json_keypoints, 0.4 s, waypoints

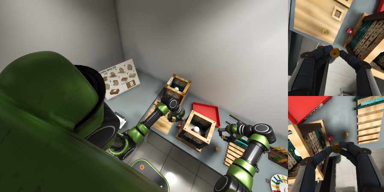R 613 -206 191, 0 2 -100, 0 -100 -2, 14, tips 0 -16 144, 12 16 146, -12 15 146. L 491 108 201, 0 -2 -100, 48 -88 2, 14, tips 0 15 144, 12 -16 146, -12 -15 146. Base. Camera 89 47 993, 43 38 -82, 66 -76 0
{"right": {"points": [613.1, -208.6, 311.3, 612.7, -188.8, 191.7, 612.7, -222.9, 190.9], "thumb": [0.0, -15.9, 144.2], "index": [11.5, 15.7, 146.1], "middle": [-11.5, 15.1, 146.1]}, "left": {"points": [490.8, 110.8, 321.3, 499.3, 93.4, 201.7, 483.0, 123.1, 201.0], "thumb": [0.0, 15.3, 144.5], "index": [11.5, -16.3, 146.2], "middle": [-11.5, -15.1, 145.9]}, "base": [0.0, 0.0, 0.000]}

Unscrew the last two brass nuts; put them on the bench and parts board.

{"right": {"points": [567.4, -251.5, 211.0, 571.4, -240.6, 91.1, 563.9, -259.3, 90.8], "thumb": [0.0, -3.9, 139.8], "index": [11.5, 4.6, 141.6], "middle": [-11.5, 6.1, 142.6]}, "left": {"points": [479.8, 190.3, 242.4, 484.9, 180.3, 122.5, 475.1, 198.0, 122.3], "thumb": [0.0, -1.9, 137.4], "index": [11.5, -2.6, 140.9], "middle": [-11.5, -1.8, 140.8]}, "base": [-0.1, -0.1, 0.000]}
